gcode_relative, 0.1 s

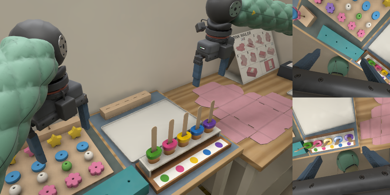R 675 -291 293, 3 -1 -100, -37 -93 0, 110. L 858 124 273, 0 0 -100, 0 -100 0, 110. Camera 519 323 601, 45 -71 -54, -85 -53 -1

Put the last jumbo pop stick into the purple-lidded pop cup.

M2
